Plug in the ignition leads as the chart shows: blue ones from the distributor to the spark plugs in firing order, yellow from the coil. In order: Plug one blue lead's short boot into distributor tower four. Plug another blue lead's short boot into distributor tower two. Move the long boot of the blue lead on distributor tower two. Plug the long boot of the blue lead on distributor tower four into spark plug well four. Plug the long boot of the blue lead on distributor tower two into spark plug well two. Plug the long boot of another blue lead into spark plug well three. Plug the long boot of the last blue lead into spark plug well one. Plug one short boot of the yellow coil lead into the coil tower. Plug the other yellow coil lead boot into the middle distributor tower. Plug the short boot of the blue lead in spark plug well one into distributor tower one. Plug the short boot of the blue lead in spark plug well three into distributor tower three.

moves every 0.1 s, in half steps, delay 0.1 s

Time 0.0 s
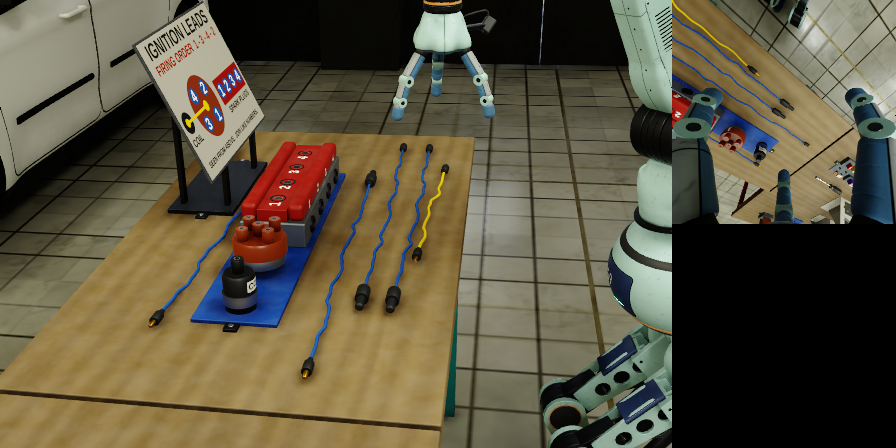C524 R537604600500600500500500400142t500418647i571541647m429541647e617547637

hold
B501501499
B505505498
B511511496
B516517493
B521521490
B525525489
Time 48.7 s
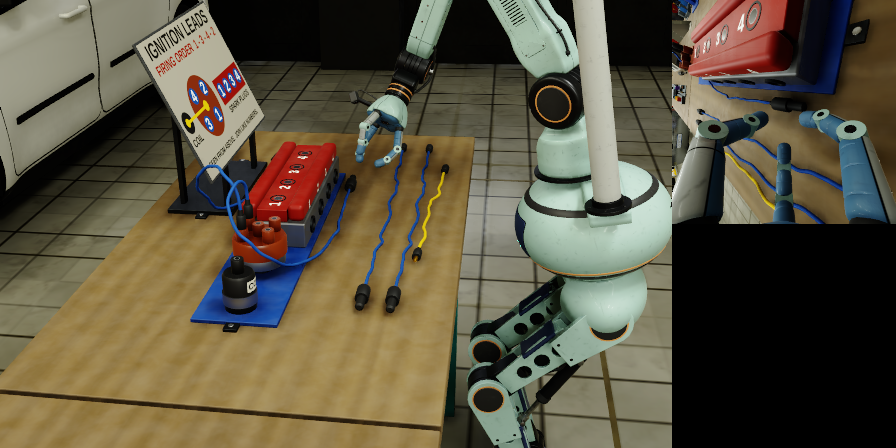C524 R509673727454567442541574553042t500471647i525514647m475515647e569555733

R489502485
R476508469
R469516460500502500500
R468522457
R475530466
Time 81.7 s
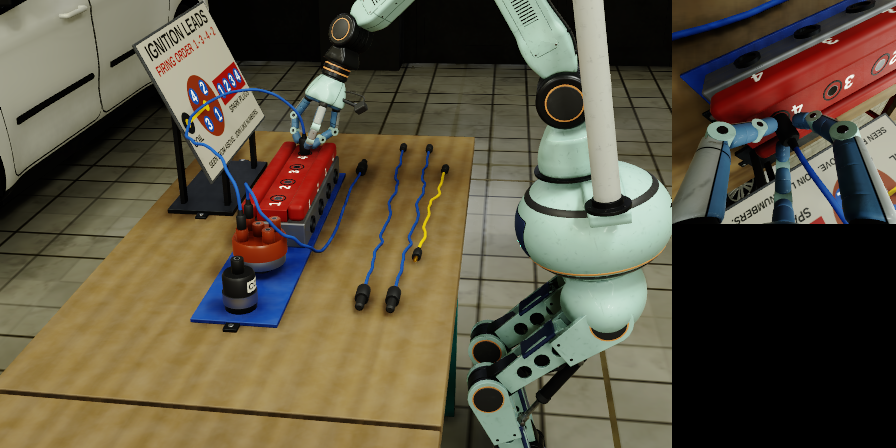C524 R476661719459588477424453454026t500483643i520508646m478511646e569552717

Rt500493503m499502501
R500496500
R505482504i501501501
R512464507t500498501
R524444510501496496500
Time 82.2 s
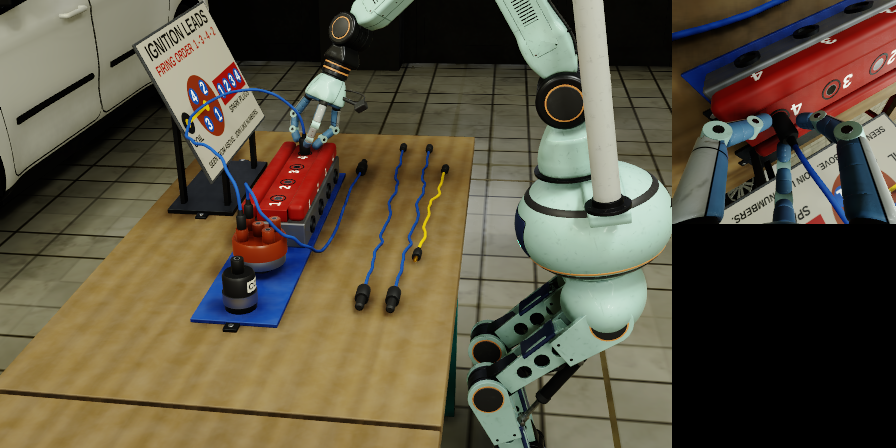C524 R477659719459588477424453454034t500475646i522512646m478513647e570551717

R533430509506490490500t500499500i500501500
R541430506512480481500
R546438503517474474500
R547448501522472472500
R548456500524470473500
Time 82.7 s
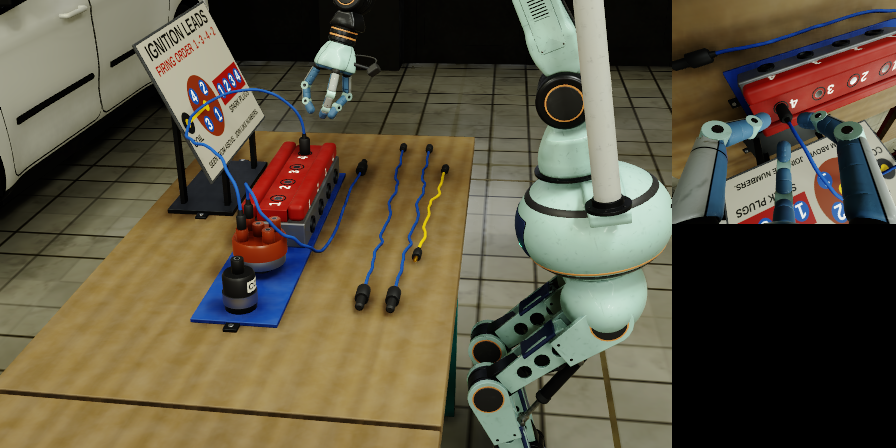C524 R487642721473594479426466441036t500474647i522513647m477513647e581547715

R549464496524470473500
R547472495525472475500
R547476495529472477500
R548480493528470479500
R549488496530470480500
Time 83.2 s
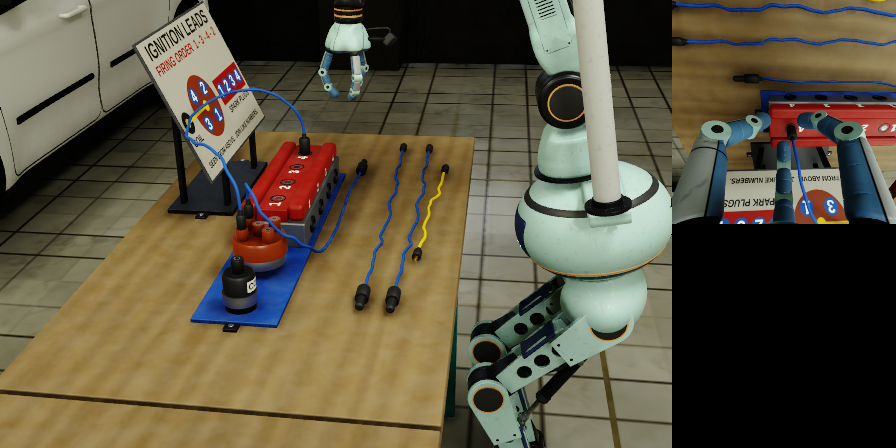C524 R500633721498600499441498419036t500474647i522513647m477513647e585545712

R548500500532472480500
R533522503531472482500
R516540509531472487500
R500550511533470487500
R491552512532470489500
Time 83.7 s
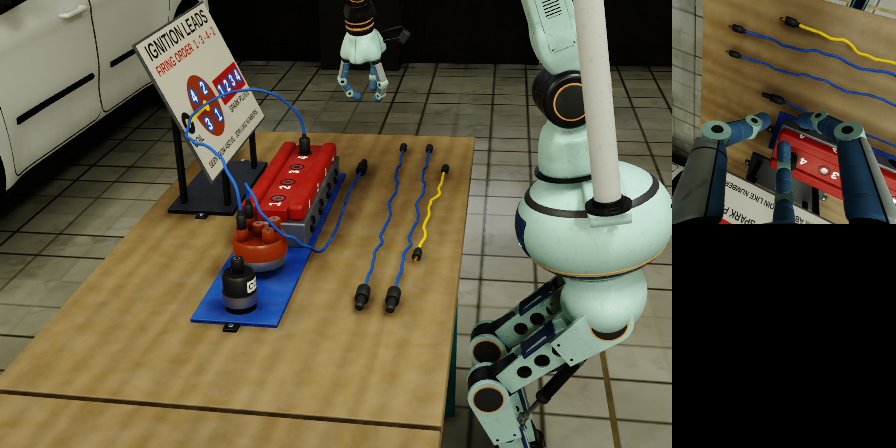C524 R511635722510595529467530411036t500474646i522513647m477513647e586545710

R486554509533472492500
R486558509535472494500
R486562509534472496500
R487568510533472498500
R491574507532474502500
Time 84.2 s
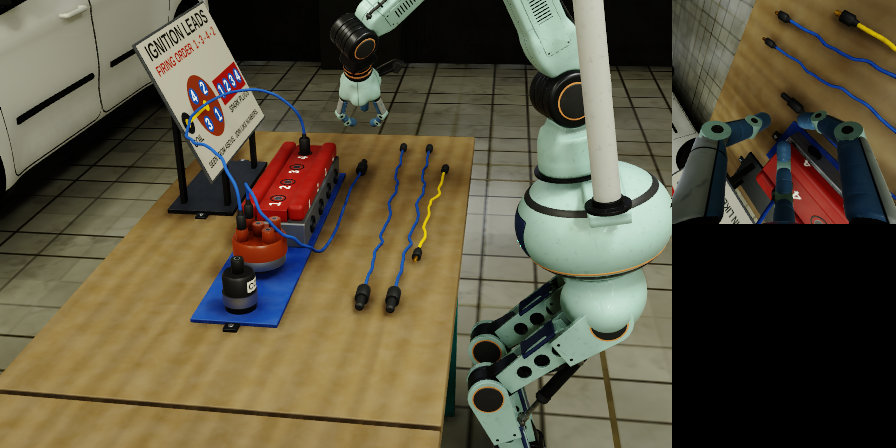C524 R507650726505580559494560420036t500474646i522513647m477513647e573550706

R494576504527478502500
R497566503514486501500
R499550502506494500500
R502526501
hold
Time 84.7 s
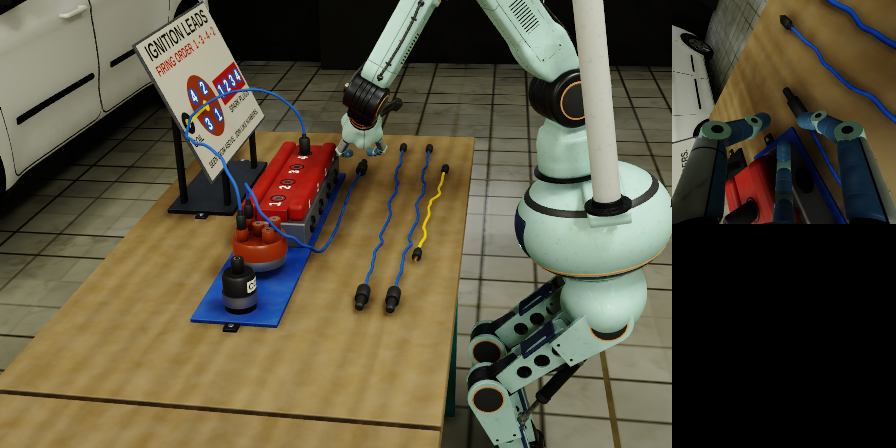C524 R505668728494567574506574433036t500474646i522513647m477513647e560558700

hold
hold
hold
R500510515
R502522529
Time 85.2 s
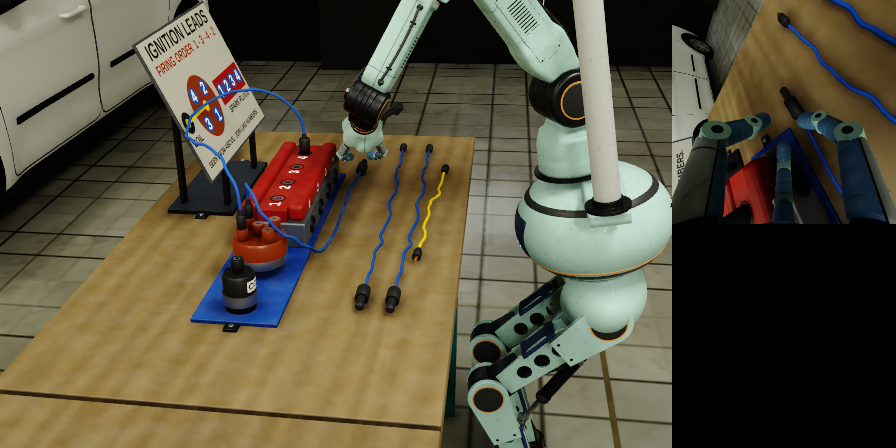C524 R505669728493567574506574433036t500474646i522513647m477513647e559558700

R503532536
R503538536500498500500
R503540525
R503540514
R501532507
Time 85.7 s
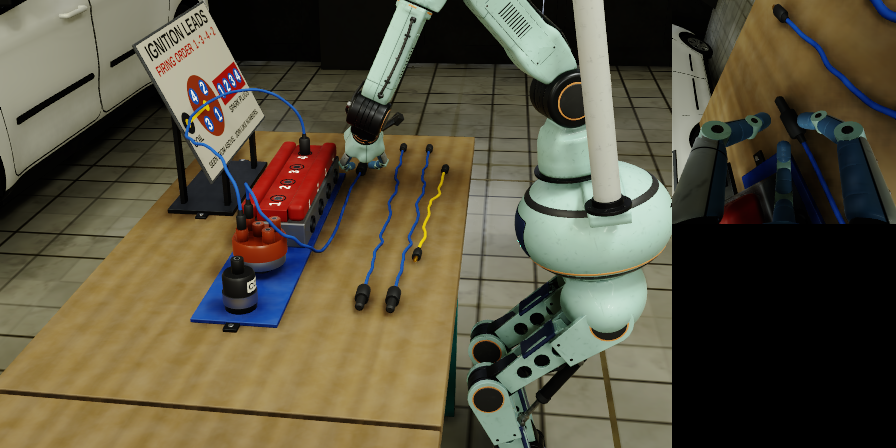C524 R506679736493567574507574433036t500474646i522513647m477513647e554562702

R499522502
R500512500
hold
Rm499502500
hold
Ri501502501
hold
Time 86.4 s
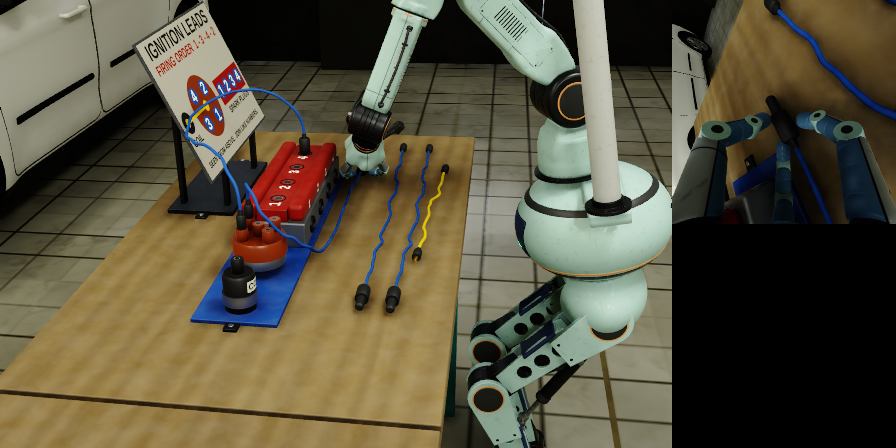C524 R506683737493567574506574433034t500474646i522512646m479512646e551565702

Rm498503501
Ri501503501
Rt500505500i497499501m503500501
Ri496499500m503499500
Rt500505500i496498500m504498500
Ri497499500m502499500
Rt500506497i490495496m510495496
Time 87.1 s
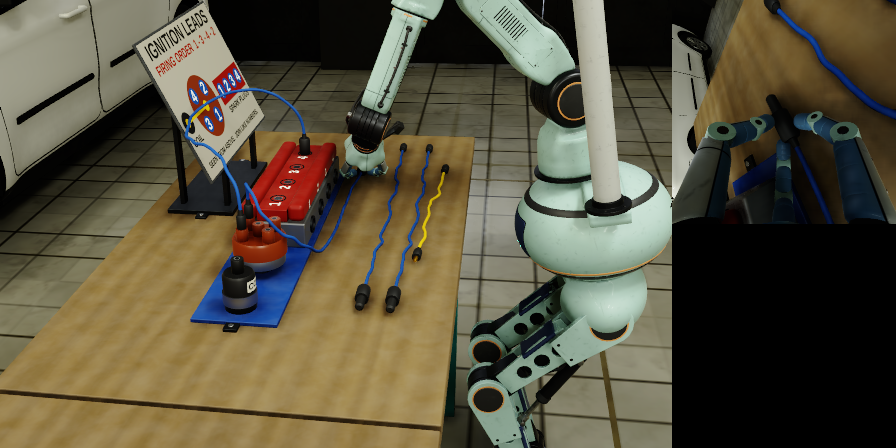C524 R506683737493567574507574433027t500479646i519510647m481510647e551565702

Rt500516492i478488487m522488487
Rt500524485i468482476m532482476
Rt500522487i466483475m532484476
Rt500521487i465483472m531488478
Ri464482472m530492480
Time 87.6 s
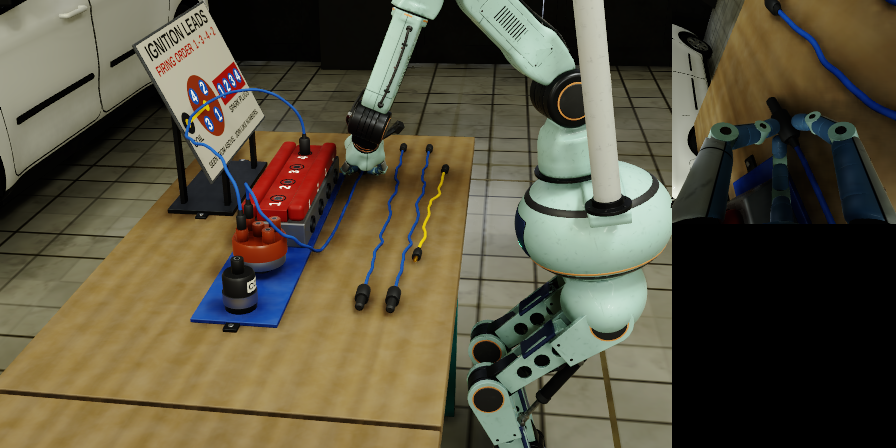C524 R506683737493567574507574433016t500486643i518508646m485502643e551565702

Rt500519489m531493480
Ri465481471
R498502499497498501500i465480471m532494480
hold
R500502500
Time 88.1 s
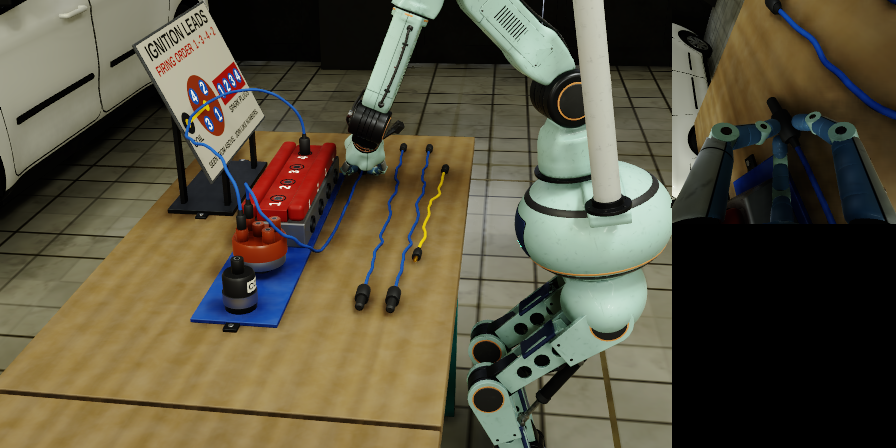C524 R506683737492567574507574433016t500487642i518508646m485503643e551564702

R500500500
R500482500i464480470m532495479
R501462503500498500500
R506442513502490501500t500516490i466481472
R512434524502480501500t500515491i466481473m532496480
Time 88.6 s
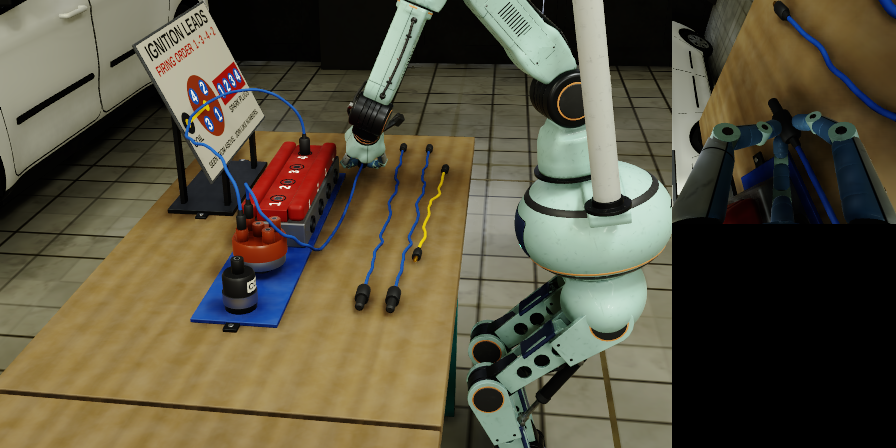C524 R506677737491567574508574433015t500488642i518509646m486504643e554562702

R515442532504468500500
R517456537506460500500t500514492i466481473m531496481
R516464541507454503500
R515468545506456502500t500512493i465483473m529495482
R500464558500470500500t501507496i462489471m528491481
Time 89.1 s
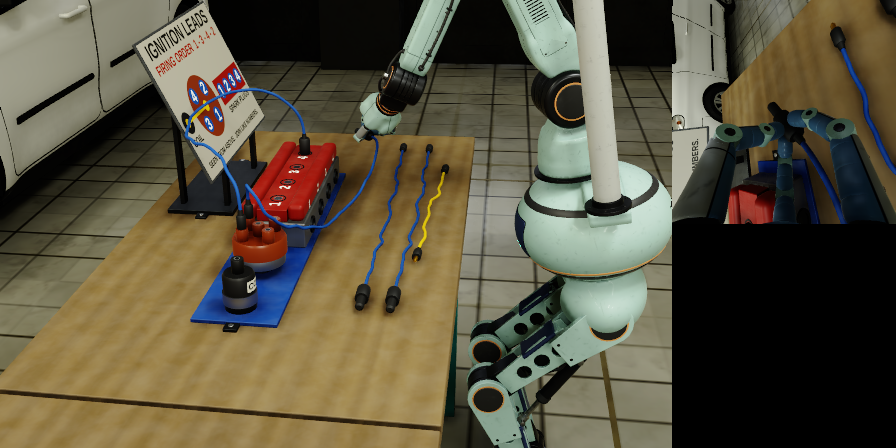C524 R509664747465564569529577443001t500496638i511497640m496509640e573550709

R484460571494490498500t500506498i479497489m507485493
R477466564488512493500t500485509i507511508m478503513
R477480540486522492500t500485509
R486492514491514496500t500488506
Ri502507503m489501504
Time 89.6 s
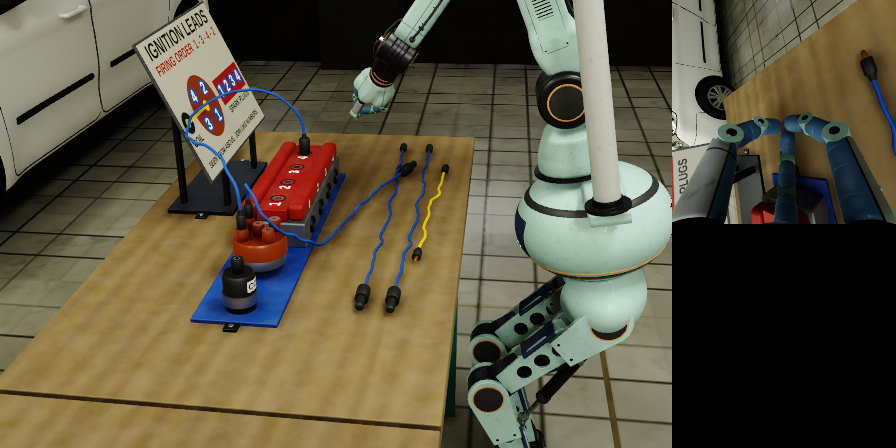C524 R505656761468571563531571437012t500485645i514504645m491509645e582546713

Ri500504501
hold
hold
R507502488500508500500t500494501i504503500m496502500
R517506468500518500500
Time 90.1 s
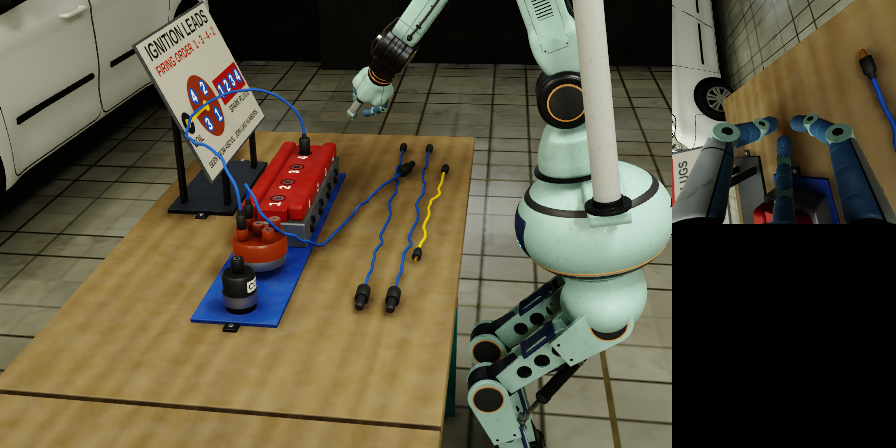C524 R506656761469571563531571436019t500483646i515509647m484509647e582546713

R523508453502528501500i503502500
R525510448502540501500
R526512446503546499500
R524512449503546499500
R524510451503546499500
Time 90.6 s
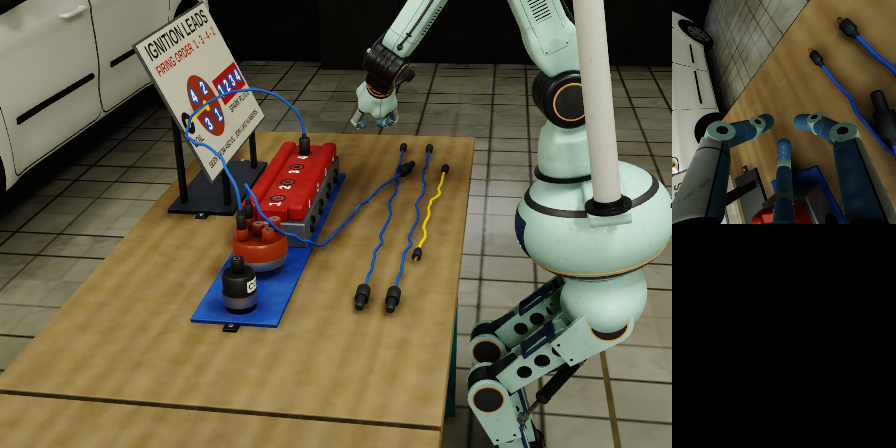C524 R513658748491569572508572431028t500478647i519511647m481511647e576548710

R524510451503548499500
R524514451501548498500
R524516451501548498500
R525520448503548497500
R529526443503546497500
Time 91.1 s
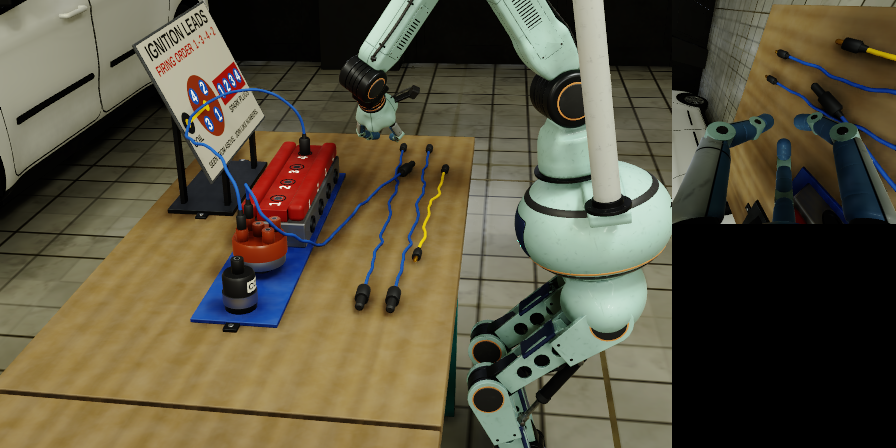C524 R520662735523568570478574436028t500478647i519511647m481511647e565554705

R525534454501532498500
R516540472
R507530488
hold
hold
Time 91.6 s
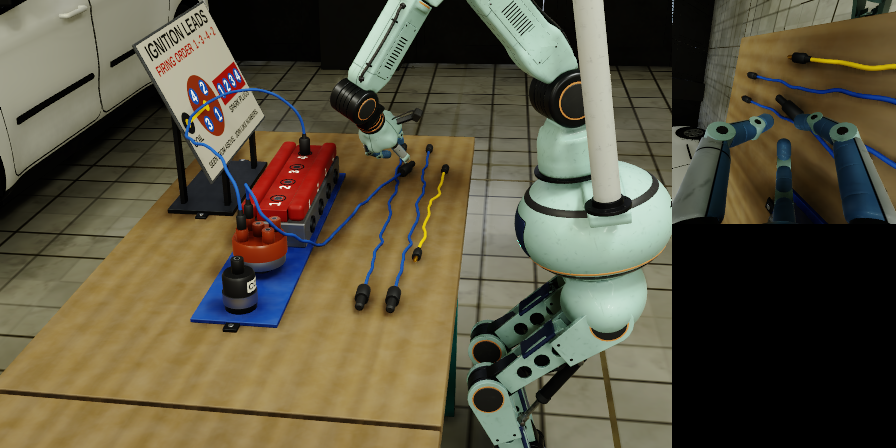C524 R525670726536566565468575442028t500478647i519511647m481511647e556561701

R500500500
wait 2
R509504516
R517508533
R525512546500498500500
R527516552500496500500
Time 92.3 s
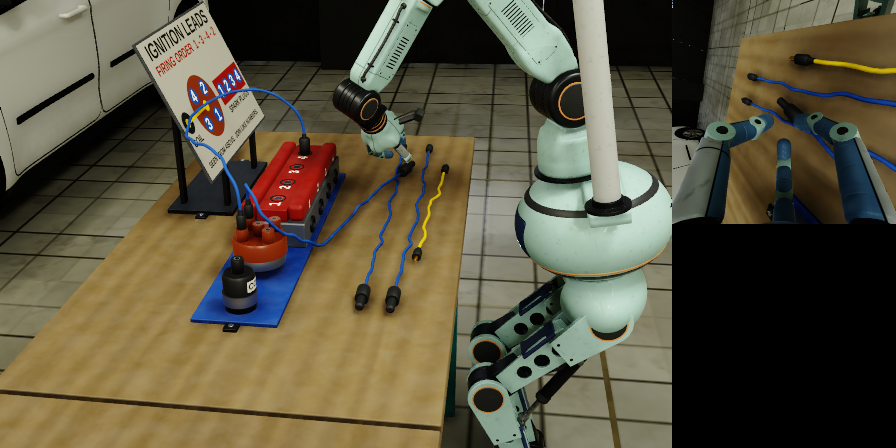C524 R527671729536567565468574442028t500478647i519511647m481511647e557560702

R528524554500496500500
R527532552500496500500
R518536535
R512538520
R505532509500498500500
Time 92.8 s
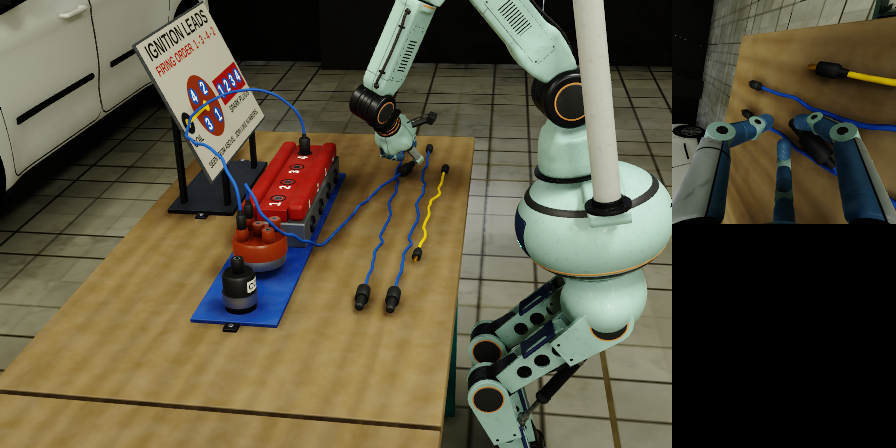C524 R534678742534567566470574440028t500478647i519511647m481511647e556561707

R501524503
R500514500
hold
R502502501
Rm500503501
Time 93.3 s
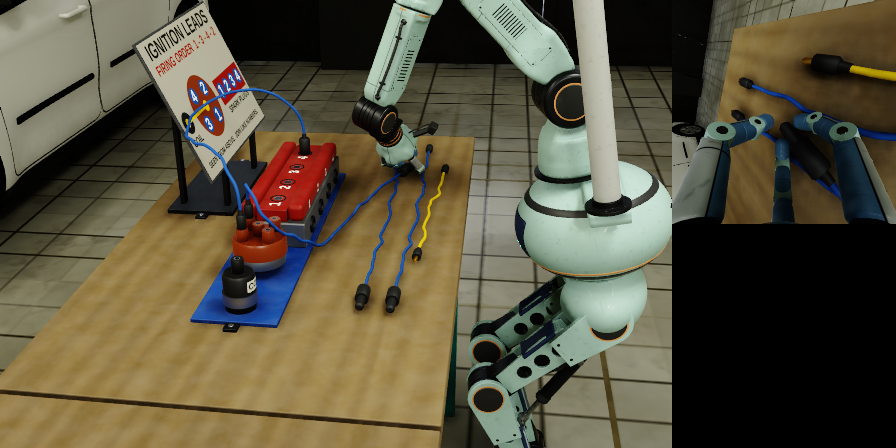C524 R534683743533567566470574440027t500478647i519510647m481508646e552563707

R500500500m500504501
Ri501501500
hold
Rm501504501
R500500500m501505501
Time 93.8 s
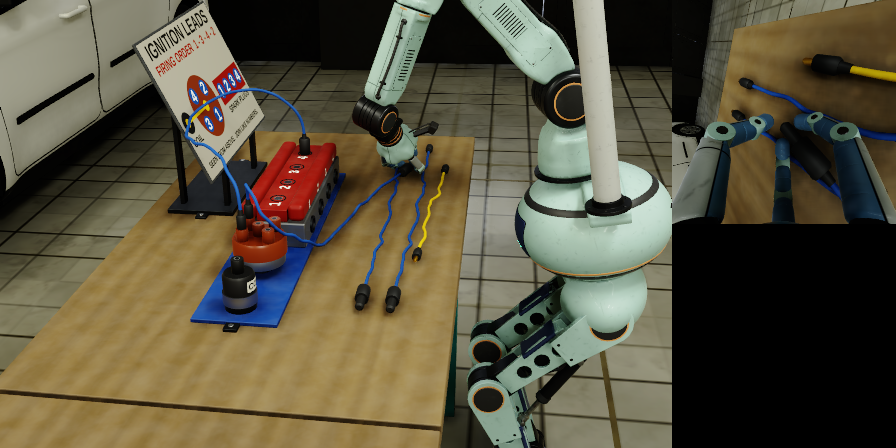C524 R534683744533567566470574440028t500478647i519511647m481510647e552563707

Rm501505500
hold
Rm500505500
Rt500499500m499506500
R500502500500500500500t500496500i503502500m496508501
R500504500
R498504495m495508501
R493504486i503502500m495509501
R487502478m495510502
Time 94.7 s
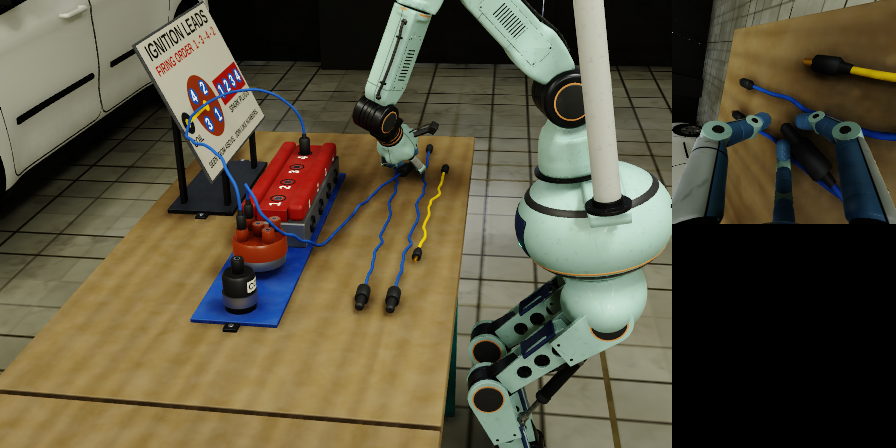C524 R535683743533567567470574440032t500474647i521511646m480510646e552563707

R487502473i503503501m495510502
R487504473i502503501m496510502
R487504473m496510502
R486504475i501504501m497511502
R486504475
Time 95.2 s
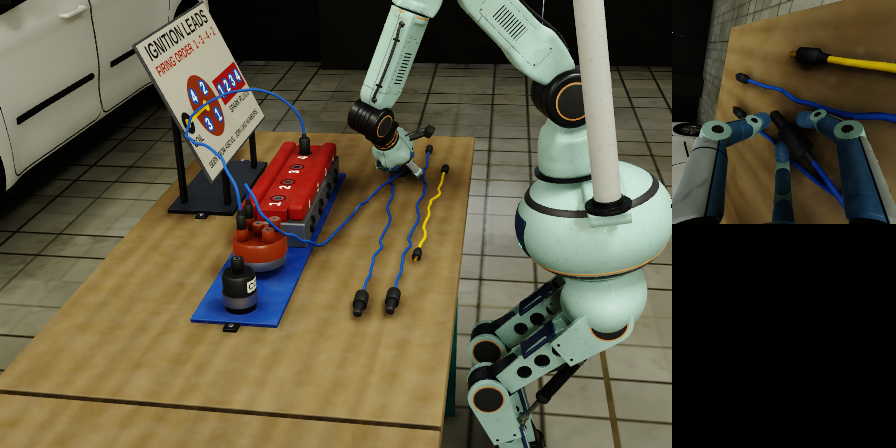C524 R532683737533567567470575441036t500474647i523511646m477511646e551564704

R490504483m498512502
R495504491i501505501
hold
Rm499512501
Ri501506501m499513501
hold
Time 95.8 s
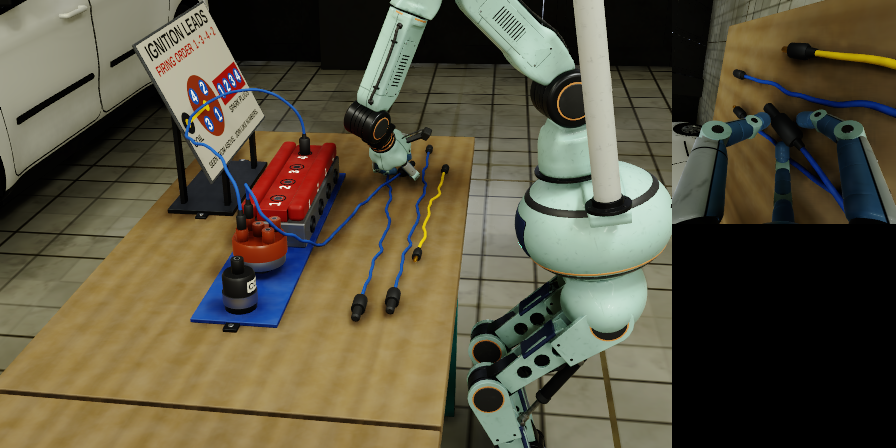C524 R530683734533567567470575441036t500474647i523512646m476512647e550565703

hold
Rt500506500i496501501m504505501
Ri496500501m505501501
Rt500506500i495499500m505500500
R499504497t500504500i495498500m506499500
Rt500504498i494498498m508499497
Rt500507497i492497496m510498496
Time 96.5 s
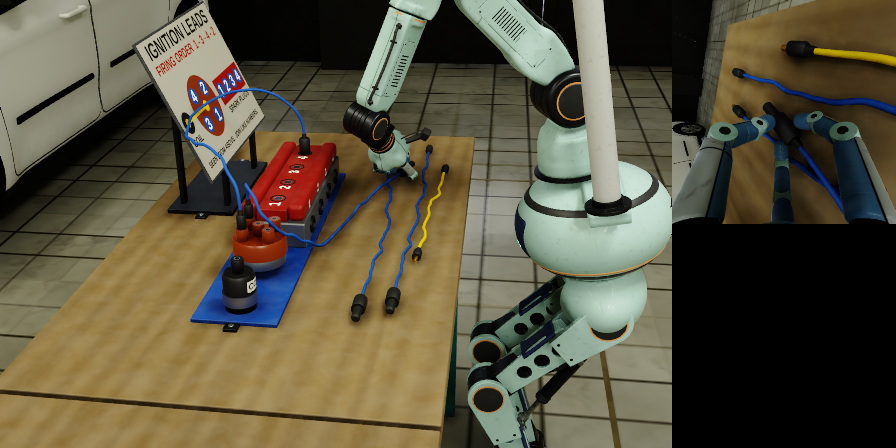C524 R530683734533567567470574441027t500480647i519510647m479508647e550565702

Rt500507497i492496496m510498496
Rt500507498i491496497m510498497
Rt500508497i491495496m511498496
Rt500508497i490495496m511497496
Rt500509496i489494495m513496495
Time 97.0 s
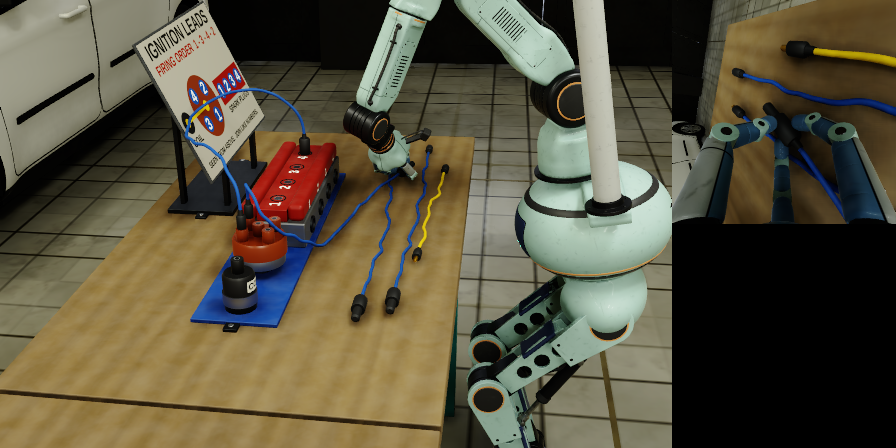C524 R530683734533567567470575440021t500482646i517509646m482507646e550565702

Rt500510496i487494494m514496494
Rt500511495i486493493m514495493
R500496500m515495493
R500480500t500512494i484492492m517494492
R499462502t500511495i483491491
R498442510499498502500t500509496m518493491
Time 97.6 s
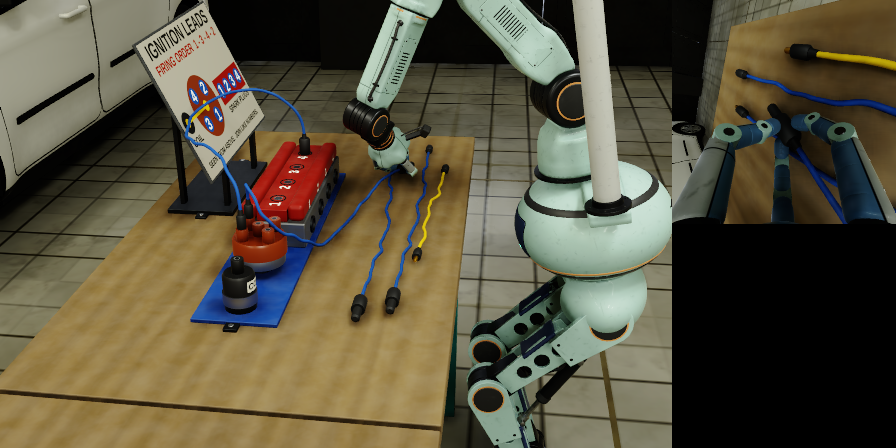C524 R530680734533567566470574440017t500488644i517508646m483507646e551564703

R496426520497494501500t500509496i481491490m519492490
R493418538495488502500t500510495i480490489m520492489
R486418552492482503500i479489488m521491489
R469420556488480504500m521491488
R454426555483482506500t500511494i477488487m523490487
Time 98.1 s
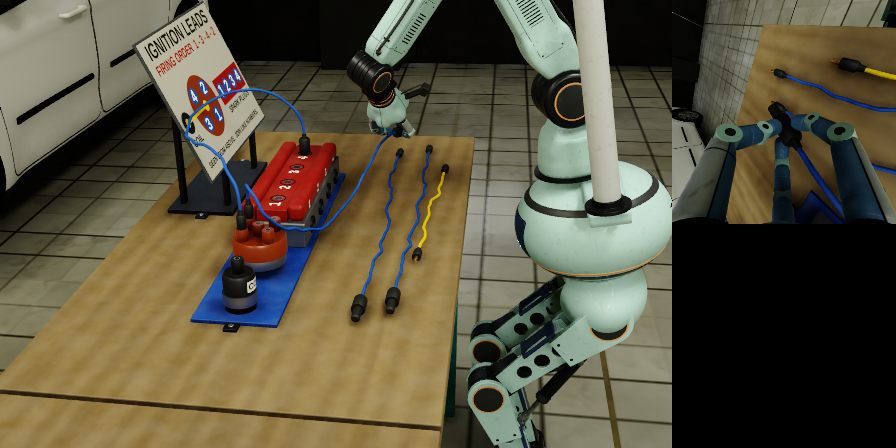C524 R527660743524571566475570433016t500489644i517508646m483507646e568552708

R444432553475484509500t500509495i480491489m520492489
R439438551466484510500t500511494i478489487m522490487
R439444545461486510500t500508496i481491490m519492490
R439446538460488510500
R441448530460488510500
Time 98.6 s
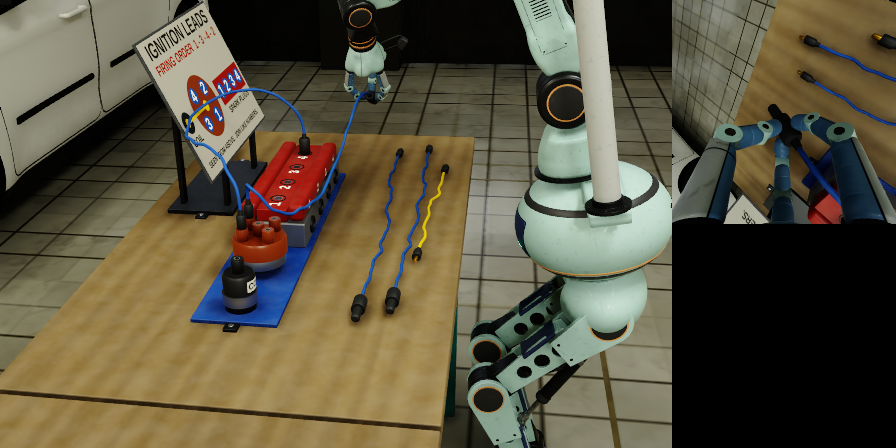C524 R511643756510590543481545413016t500489644i517508646m483507646e580547714

R438446520460486510500i482492490m518493491
R432442503460486508500i481491489m519492490
R430440481459486505500t500510494i479490487m521491488
R436444455459486505500t500512493i477489485m523490486
R446450435459486505500i476488485m524489485
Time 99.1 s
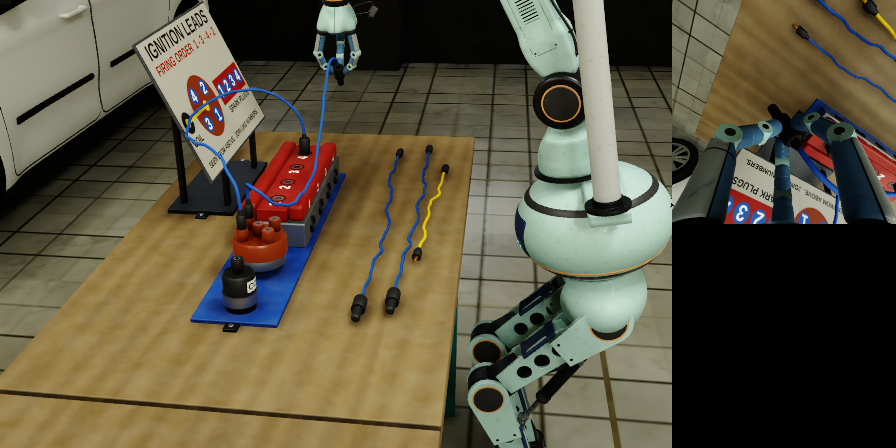C524 R493628756501600507490507401016t500489643i517508646m483507646e574550720

R456458420458486503500t500513493i475488484m525488484
R464464412459486501500t500514492i474487483m527488483
R468468408459486501500
R471472406460486499500
R471474405463486496500
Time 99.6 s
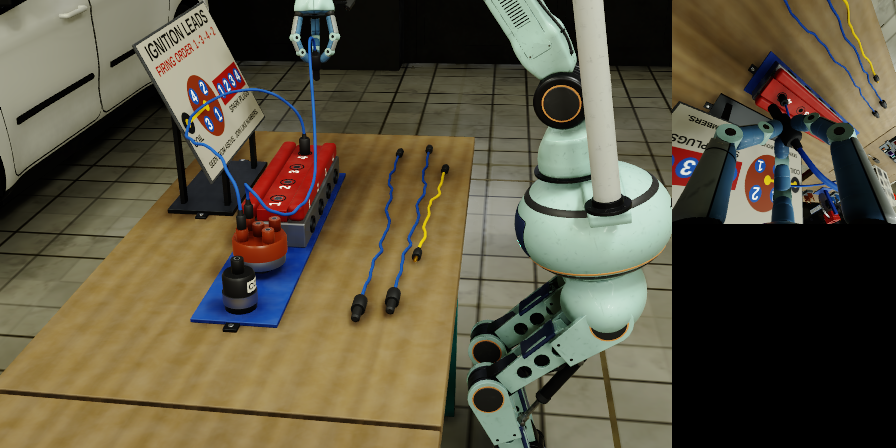C524 R481616732500595470504470405015t500489643i516508646m483506646e565555723

R469476404467488496500
R470484402474490496500
R473494401480492496500
R475510400488494497500t500513493m526489484
R476526404494496500500
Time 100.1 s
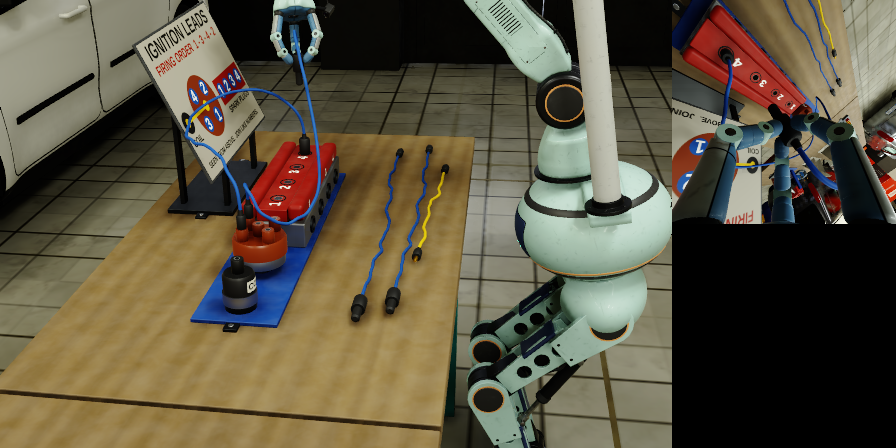C524 R473611705507586449512448415015t500489643i516508646m483506646e555562721

R478548414496496500500
R483566424498496499500
R488580437500496500500i475488484
R491588447
R493586458500498500500
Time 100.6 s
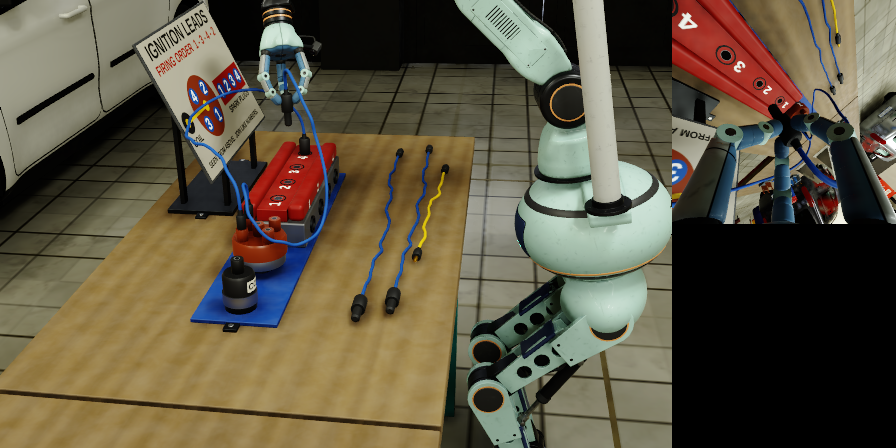C524 R468628684509585448515447417015t500489643i516508646m483507646e550566713

R493578469
R496564483t500512494m525490485
R499548493
R501524498
Rt500506497i482493491m518494491
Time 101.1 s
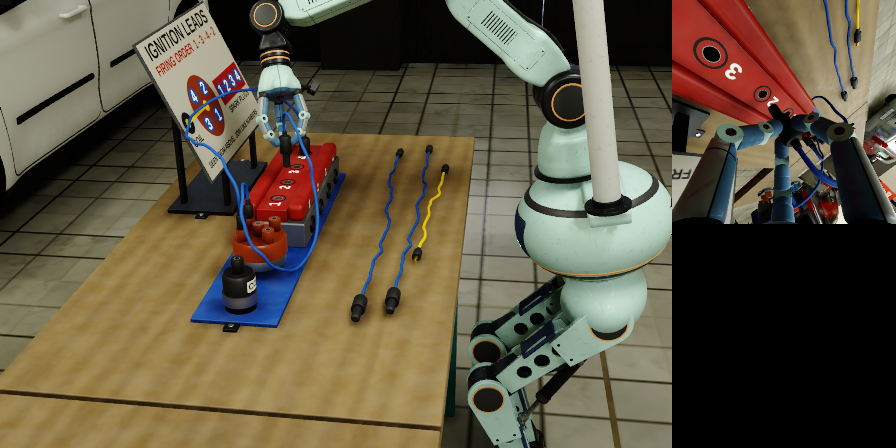C524 R467646678510585448516447417015t500489644i516508646m483507646e545570711

Ri483493491
Rt500505497m517495491
Ri483494492m517495492
Ri484494492
Rt500506497i483494491
